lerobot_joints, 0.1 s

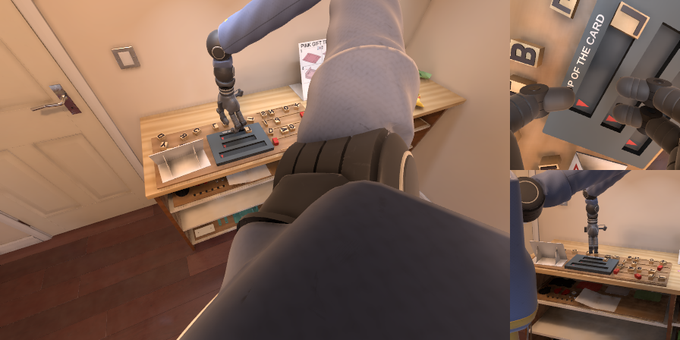R joints -35 113 7 107 -57 8 -46, 588 -673 76, 0 -2 -100, -97 26 -1, 38, tips 0 -31 159, 15 30 160, -15 30 160. Torso joints 737. Base. Head -59 51. Camera 94 -75 707, 32 -53 -78, -86 -52 0
{"j1.pos": -35.2, "j2.pos": 113.1, "j3.pos": 7.4, "j4.pos": 107.0, "j5.pos": -56.6, "j6.pos": 8.2, "j7.pos": -46.4, "grip.pos": 25, "thumb_x.pos": 0.0, "thumb_y.pos": -31.3, "thumb_z.pos": 158.6, "index_x.pos": 15.2, "index_y.pos": 29.6, "index_z.pos": 160.1, "middle_x.pos": -15.2, "middle_y.pos": 29.7, "middle_z.pos": 160.2, "t1.pos": 737.3, "forward.pos": 0.0, "left.pos": 0.0, "turn_left.pos": 0.0, "pan.pos": -58.8, "tilt.pos": 50.9}

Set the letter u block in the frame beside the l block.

{"j1.pos": -41.6, "j2.pos": 119.2, "j3.pos": 11.4, "j4.pos": 106.8, "j5.pos": -51.6, "j6.pos": 10.5, "j7.pos": -55.9, "grip.pos": 25, "thumb_x.pos": 0.0, "thumb_y.pos": -31.6, "thumb_z.pos": 158.7, "index_x.pos": 15.2, "index_y.pos": 29.7, "index_z.pos": 160.0, "middle_x.pos": -15.2, "middle_y.pos": 29.8, "middle_z.pos": 160.1, "t1.pos": 737.1, "forward.pos": -0.1, "left.pos": 0.0, "turn_left.pos": 0.0, "pan.pos": -58.7, "tilt.pos": 50.9}
